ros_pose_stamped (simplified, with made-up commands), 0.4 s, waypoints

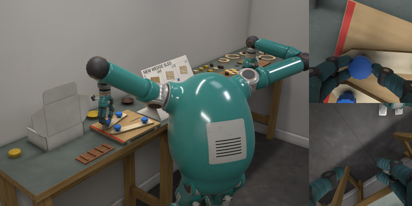R 318 -398 168, 0 0 -100, 0 100 0, 49, tips 0 -34 146, 12 32 147, -12 32 147. L 255 444 62, 0 -1 -100, 74 -68 0, 28, tips 0 24 145, 12 -22 147, -12 -21 147. Base. Camera -1369 654 865, 88 -25 -40, -28 -96 0
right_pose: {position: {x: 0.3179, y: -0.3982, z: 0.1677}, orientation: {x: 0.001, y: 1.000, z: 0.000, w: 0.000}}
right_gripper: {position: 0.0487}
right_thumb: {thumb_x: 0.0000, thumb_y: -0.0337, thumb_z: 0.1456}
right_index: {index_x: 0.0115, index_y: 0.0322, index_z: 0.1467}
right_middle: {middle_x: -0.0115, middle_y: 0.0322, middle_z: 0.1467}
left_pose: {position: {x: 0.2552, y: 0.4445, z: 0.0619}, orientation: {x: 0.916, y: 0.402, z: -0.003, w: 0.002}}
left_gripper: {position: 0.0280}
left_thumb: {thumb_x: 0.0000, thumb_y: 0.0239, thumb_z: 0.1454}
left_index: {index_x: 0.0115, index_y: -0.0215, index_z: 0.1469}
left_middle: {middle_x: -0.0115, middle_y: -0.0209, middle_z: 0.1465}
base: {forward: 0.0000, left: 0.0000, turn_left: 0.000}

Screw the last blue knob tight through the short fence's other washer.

right_pose: {position: {x: 0.3185, y: -0.3978, z: 0.1676}, orientation: {x: 0.000, y: 1.000, z: 0.000, w: 0.000}}
right_gripper: {position: 0.0485}
right_thumb: {thumb_x: 0.0000, thumb_y: -0.0333, thumb_z: 0.1457}
right_index: {index_x: 0.0115, index_y: 0.0325, index_z: 0.1467}
right_middle: {middle_x: -0.0115, middle_y: 0.0325, middle_z: 0.1467}
left_pose: {position: {x: 0.2550, y: 0.4457, z: 0.0553}, orientation: {x: 0.985, y: 0.172, z: -0.003, w: 0.001}}
left_gripper: {position: 0.0135}
left_thumb: {thumb_x: 0.0000, thumb_y: -0.0016, thumb_z: 0.1348}
left_index: {index_x: 0.0115, index_y: -0.0016, index_z: 0.1390}
left_middle: {middle_x: -0.0115, middle_y: -0.0021, middle_z: 0.1397}
